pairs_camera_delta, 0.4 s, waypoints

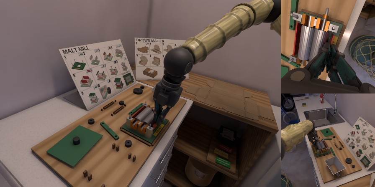R 72 92 579, -18 81 56, 83 43 -36, 3. Base. Camera 1363, 9 -86 -50

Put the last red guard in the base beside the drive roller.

position x=+0 y=+1 z=+2 rotation rx=-1.1 ry=-0.3 rz=+0.2 grip=-3 | base forward=+0 left=+0 turn_left=+0.0
